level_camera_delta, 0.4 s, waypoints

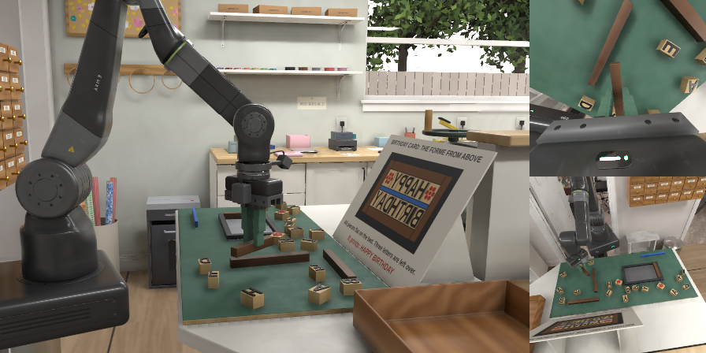R -21 272 937, 0 100 0, 77 0 -64, 16. Camera 355, 0 16 99, 100 0 0

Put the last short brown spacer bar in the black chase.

R501497606501531500493
